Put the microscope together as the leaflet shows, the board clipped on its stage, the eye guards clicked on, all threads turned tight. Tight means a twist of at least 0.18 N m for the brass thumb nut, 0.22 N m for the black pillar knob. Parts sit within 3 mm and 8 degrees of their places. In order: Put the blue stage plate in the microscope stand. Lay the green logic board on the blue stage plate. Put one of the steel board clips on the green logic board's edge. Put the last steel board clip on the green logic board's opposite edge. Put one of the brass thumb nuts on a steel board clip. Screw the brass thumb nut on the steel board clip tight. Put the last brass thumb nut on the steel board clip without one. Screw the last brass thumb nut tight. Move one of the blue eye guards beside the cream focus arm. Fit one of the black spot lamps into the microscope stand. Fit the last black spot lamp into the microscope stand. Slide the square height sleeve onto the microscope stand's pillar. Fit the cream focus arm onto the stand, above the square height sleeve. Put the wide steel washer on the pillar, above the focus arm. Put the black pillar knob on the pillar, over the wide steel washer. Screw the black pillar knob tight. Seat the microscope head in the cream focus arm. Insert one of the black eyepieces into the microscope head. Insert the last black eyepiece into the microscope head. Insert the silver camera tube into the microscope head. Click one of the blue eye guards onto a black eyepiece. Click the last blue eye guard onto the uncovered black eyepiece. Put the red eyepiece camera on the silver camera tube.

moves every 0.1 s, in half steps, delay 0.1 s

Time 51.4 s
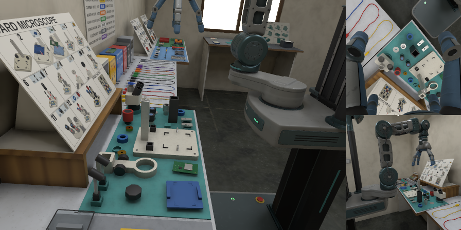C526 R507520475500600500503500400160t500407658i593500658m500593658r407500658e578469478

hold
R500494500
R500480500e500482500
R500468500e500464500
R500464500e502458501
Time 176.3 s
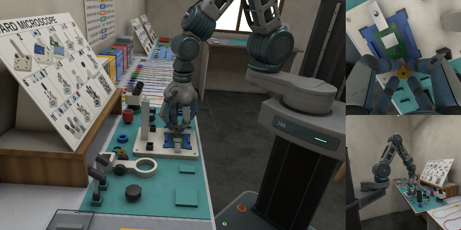C526 R514595428500600500445500583030t500475657i524500657m500525657r475500657e554472442

R500500500500458500500
hold
hold
hold
hold
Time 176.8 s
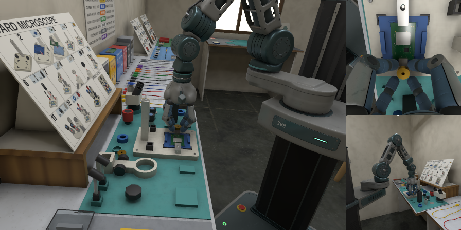C526 R514596428500600500430500572031t500475658i525500657m500525657r475500657e554472442

hold
R500502500
hold
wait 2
R500500500500456500500e506506506
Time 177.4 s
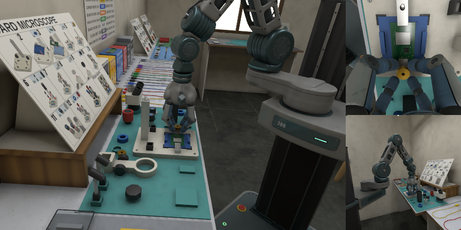C526 R514596428500600500430500572031t500475658i525500657m500525657r475500657e554472442

R500500500500412500500
R502498501500394500500
R498500499500392500500
R498500499500392500500
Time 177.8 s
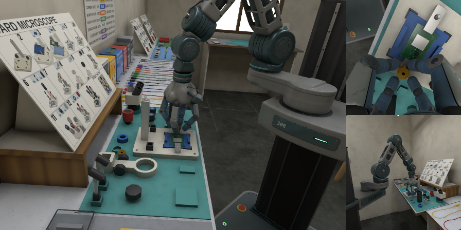C526 R514596428500600500400500509031t500475658i525500657m500525657r475500657e555473443

R500500500500394500500
R502500501500394500500
R500500500500392500500e504506505
R500500500500392500500
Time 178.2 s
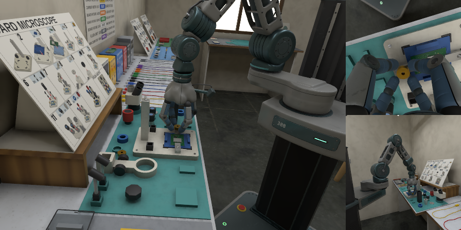C526 R514596428500600500430500428031t500475658i525500657m500525657r475500657e555473443

R500500500500392500500
R500500500500394500500
R500500500502394501500
R502500501502394501500
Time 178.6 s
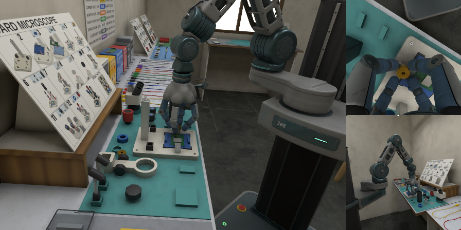C526 R514596428500600500492500400031t500475658i525500657m500525657r475500657e555473444

R501500498500392500500e505504503
R500500500500392500500
R500498500500392500500
R500500500500394500500
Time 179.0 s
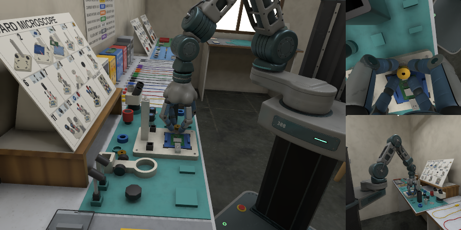C526 R514596428500600500565500424031t500475658i525500657m500525657r475500657e556474444

R500500500500400500500
R500500500500436500500
hold
hold
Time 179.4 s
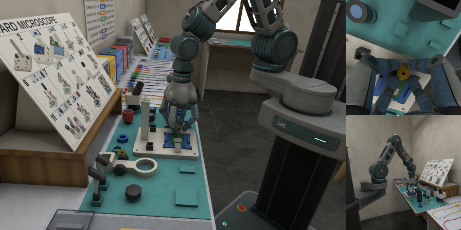C526 R514596428500600500593500463031t500475658i525500657m500525657r475500657e556474444

hold
R500500500502502501500t500506500i496500500m500496500r505500500
R500500500502506501500
R500500500500514500500t500506499i496500500m500496500r505500500
R500500500500528500500i495500500m500496500r505500500e505502503
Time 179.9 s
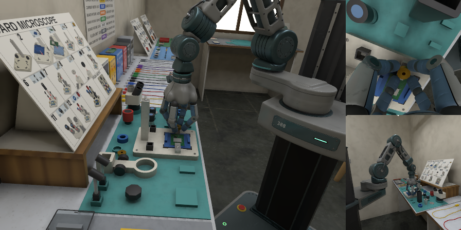C526 R514596428500600501592500460023t500479658i522500657m500522657r479500658e556474444

R500500500500560500500i499500500m500499500r501500500
R502500501500590500500t500513494i482500491m500482491r518500491
R500500500500606500500t500524486i466500478m500466478r534500477
R501500498500608500500t500531479i457500466m500457466r543500465
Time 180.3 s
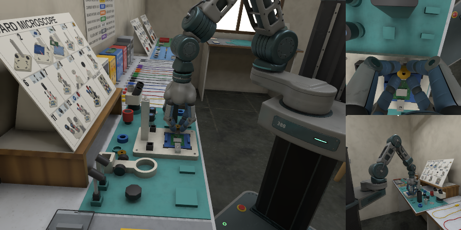C526 R514596428500600500553500415019t500482657i520500657m500520657r481500657e556474444

R501498498500608500500e502500501
R501498498500608500500t500529480
R501498498500610500500
R499498497500610500500t500529481
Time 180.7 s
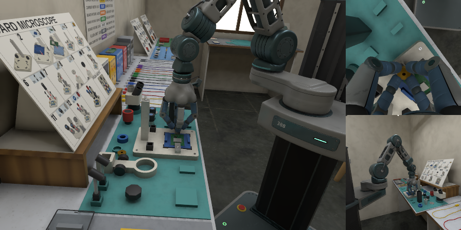C526 R514596428500600500486500401018t500482656i519500657m500519657r482500657e555474443

R499498497500608500500
R499498497499608502500
R499498497499608502500e503500502
R499496497500608500500
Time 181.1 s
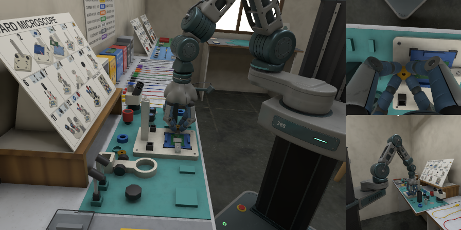C526 R514596428500600500413500450018t500482656i519500657m500519657r482500657e555473443

R498496499500608500500
R497498498500608500500
R498496499499608502500
R498496499499608502500e502498501
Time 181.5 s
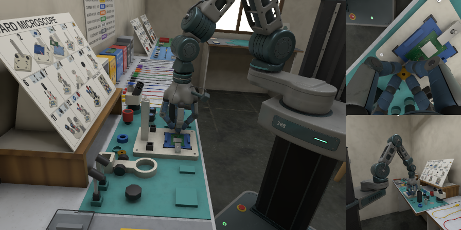C526 R514596428500600500401500517018t500482656i519500657m500519657r482500657e554472442

R497498498500610500500
R498496499500610500500
R498496499500608500500
R497496501499608502500
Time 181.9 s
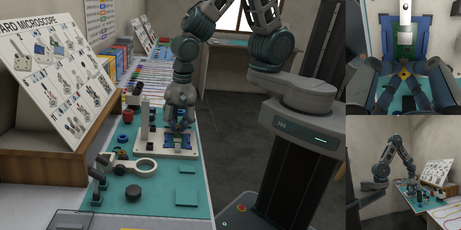C526 R514596428500600500443500582018t500482656i519500657m500519657r482500657e553472442

R497496501499610502500e500496500
R497496501500610500500
R497496501500610500500e500500500
R497496501502606501500
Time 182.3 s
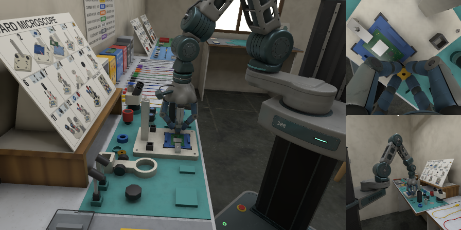C526 R514596428500600500528500596018t500482656i519500657m500520657r482500657e553471441

R499496502502582501500
R499496502500554500500
R499496502500528500500t500528482
hold
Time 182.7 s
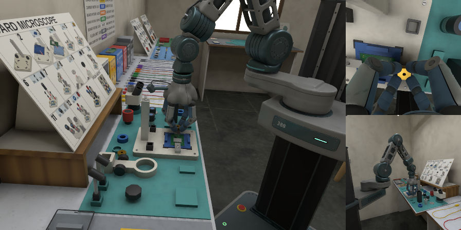C526 R514596427500600500564500577019t500484656i519500657m500521657r483500657e552471440

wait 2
Rt500525483i458501466m500455465r540501467
Rt500516491i472501483m500470482r527501483
Rt500503499i495500498m500495498r505500498
Rt500498500i502500500m500502500r498500500
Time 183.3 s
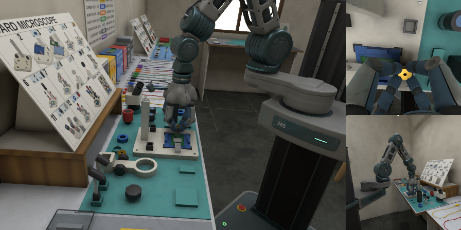C526 R514596427500600500565500576019t500484656i520500657m500522657r483500656e552471440

Rt500496500i503500500m500503500r496500500
R501500505500502500500t500492500i507500500m500507500r492500500
Rt500483500i515500500m500514499r484500499
R502500501t500484501i512500500m500510500r485500500
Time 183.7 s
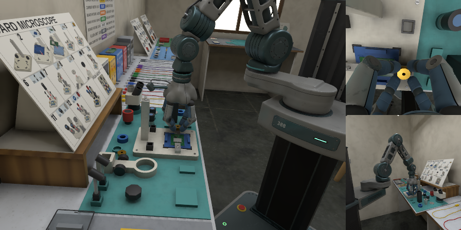C526 R514596428500600500566500575032t500477656i525500657m500528658r476500657e553471441

Rt500491501i507500500m500505500r491500500
Rr498500501
Rt500501500
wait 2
R501492498
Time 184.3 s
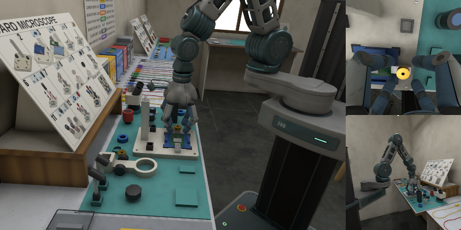C526 R514596428500600500566500575051t500465657i535500657m500535658r465500658e553471441

R501472498
R499452497500488500500
R499438497498458499500
R498434492497432498500
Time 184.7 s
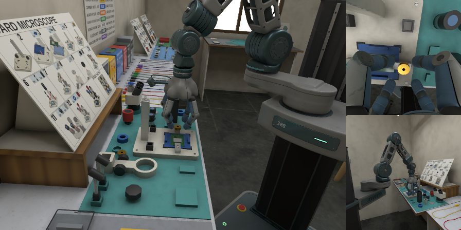C526 R514587428500600500555500583051t500465657i535500657m500535658r465500658e559467443

R497436485497416498500
R495442476497410498500
R496450467497408498500
R494458459497408498500
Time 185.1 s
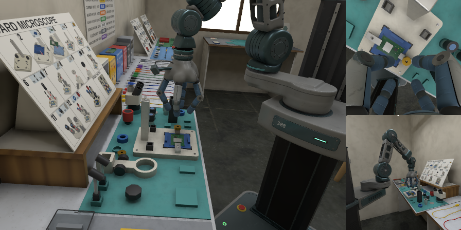C526 R514575424501600498503502600051t500465657i535500657m500535658r465500658e566465444

R491468453496410500500e497504494
R487476451496410500500e489508491
R482482452495410501500
R474484453493408500500
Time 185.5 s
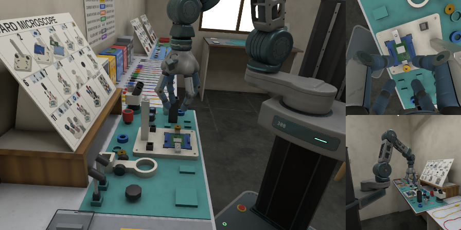C526 R511568413503600496433505574051t500465657i535500657m500535658r465500658e564466442

R470484457493408500500
R466484464492410502500
R463486464491410504500
R460486465493410505500
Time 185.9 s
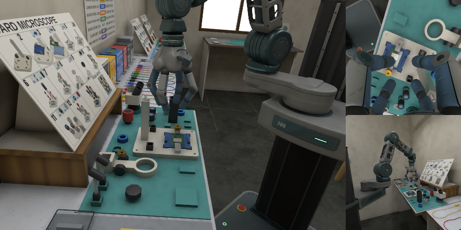C526 R505565405505600494403507524051t500465657i535500657m500535658r465500658e557468438

R459488467493410505500
R457490470491410504500
R454494471491410504500e458528485
R453502473490408506500
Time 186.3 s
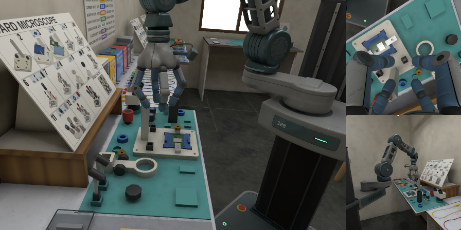C526 R494563398508599492413503451051t500465657i535500657m500535658r465500658e549472434

R454512475490408506500
R457522479489410507500
R461534484489410507500
R466542491488410509500
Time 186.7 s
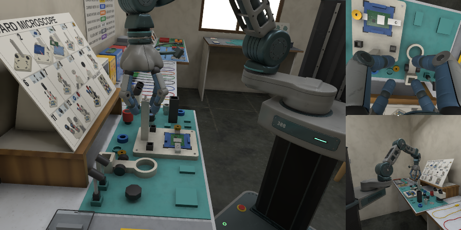C526 R486566393510599490455495411051t500465657i535500657m500535658r465500658e539480430

R470548496488412509500e466544499
R474554501488412509500e470548503
R478558506488410509500
R481558505488414509500
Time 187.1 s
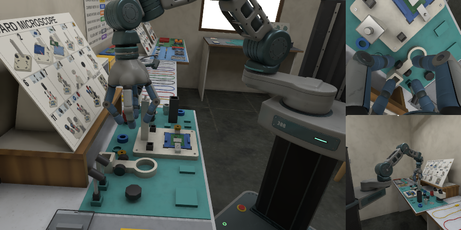C526 R480578393512599488528485405051t500465657i535500657m500535658r465500658e532490430

R485554505488426509500
R489546507490442508500
R491538507494468506500
R494530503498488503500
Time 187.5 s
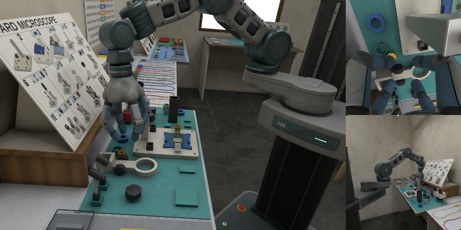C526 R477588394513598487565482426051t500465657i535500657m500535658r465500658e528497431

hold
R499504502
hold
hold
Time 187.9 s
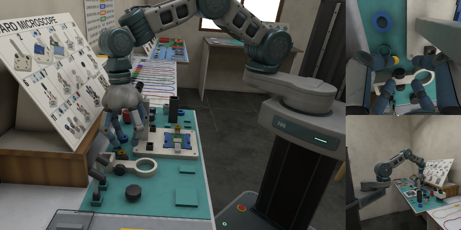C526 R476591395512598486567482428051t500465657i535500657m500535658r465500658e528498431

Rt500513502i492500502r498500500
Rt500514501
Rt500523493i492500501
Rt500526488i489500499
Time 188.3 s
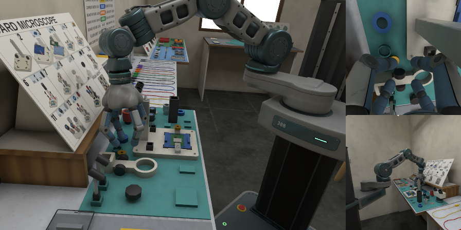C526 R476591395512598486567482428039t500477658i529500659m500535658r463500658e528498431

Rt500525487i490500498
Rt500520489
Rt500519488
Rt500514491
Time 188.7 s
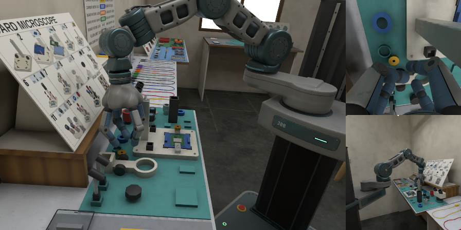C526 R476591395512598486566482427009t500508643i519500658m500535658r463500658e528498431

Rt500508494
hold
hold
R497518505
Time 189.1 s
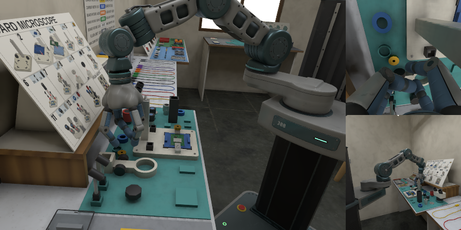C526 R476591395512598486566482427000t500518635i518500657m500535658r463500658e528498431

R492536509499500497500
R490546508
R488544505
R491534504e490530501
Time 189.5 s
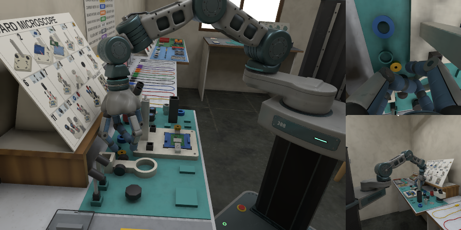C526 R475598396513598486566481428000t500518635i518500657m500535658r463500658e524503431

R492524502
R497514501
hold
hold
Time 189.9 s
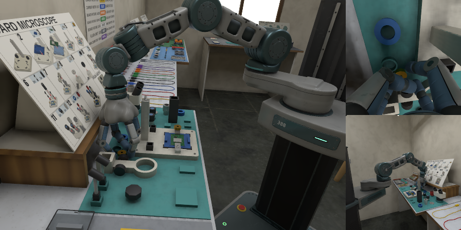C526 R474603396513598486566481428000t500518635i518500657m500535658r463500658e524506431

hold
Ri498500500r502500501
R500500500
Ri498500500
Ri498500500r502500501
Ri498500500
Ri498500500r502500501
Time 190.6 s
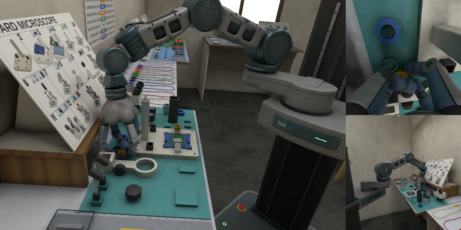C526 R473602397513598486566481428000t500518635i514500657m500535658r465500660e524506431

Ri498500500r503500500
Ri498500500
Ri498500500
Ri498500500
Ri498500500
Ri498500500
Ri498500500
Ri495500497r506500498
Ri495500497r503500500
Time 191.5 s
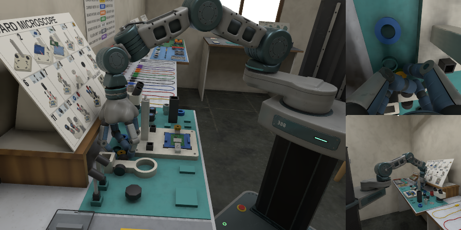C526 R473602397513598486566481428000t500518635i511500658m500535658r465500660e524506431

Ri495500497
Ri495500497
Ri495500497
Ri495500497
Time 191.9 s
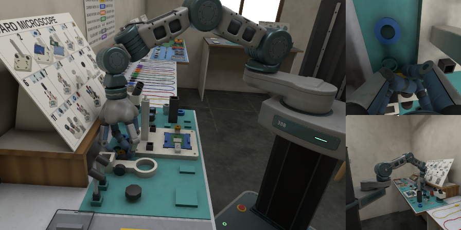C526 R474602397513598486566481428000t500518635i508500655m500535658r467500660e524506431

Ri495500497
hold
hold
Rr501500500
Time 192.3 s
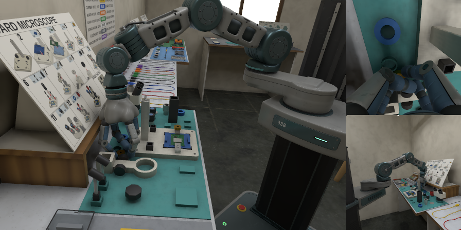C526 R474602397513598486566481428000t500518635i507500655m500535658r467500660e524506431

Ri496500498
hold
Ri497500499
hold
R500500500
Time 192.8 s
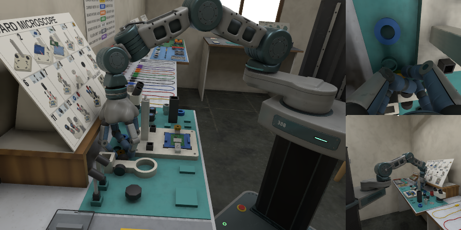C526 R474602397513598486566481428000t500518635i508500655m500535658r467500660e524506431

R500498500i496500498
Ri495500498
Ri495500497r501500500
Ri495500497
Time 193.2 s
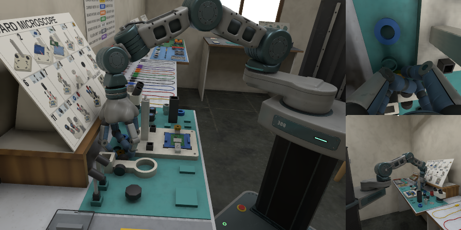C526 R474602397513598486566481428000t500518635i506500655m500535658r465500660e524506431

Ri495500497
Ri495500497r503500500
hold
hold
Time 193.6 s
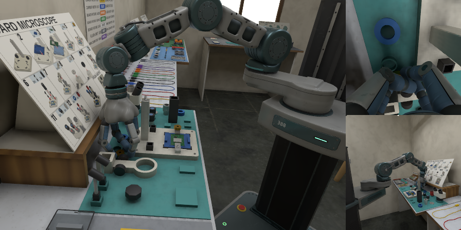C526 R474602397513598486566481428000t500518635i505500654m500535658r465500661e524506431

hold
hold
hold
Ri496500498
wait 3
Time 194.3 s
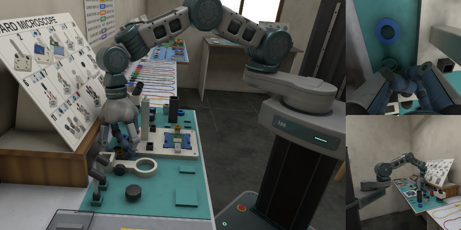C526 R474602397513598486566481428000t500518635i505500654m500535658r465500661e524506431

R501496498
R501492498
R503490499i498500499
R503488499
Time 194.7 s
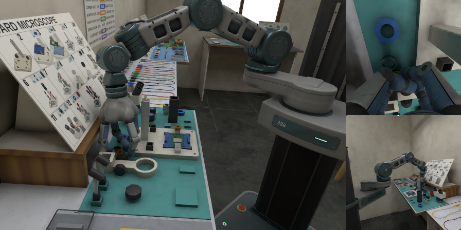C526 R474601396513598486566481428000t500518635i504500654m500535658r464500661e524505431

R503488499i497500499
R503490499i496500498r503500499
R503494499
hold
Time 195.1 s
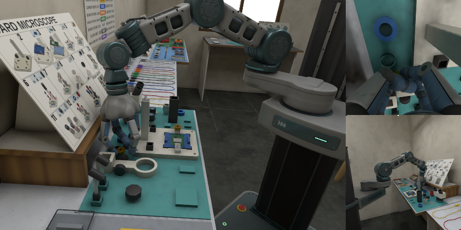C526 R475599396513598486566481428000t500518635i504500654m500535658r464500661e525503431

hold
hold
R500480496
R506462490502504501500
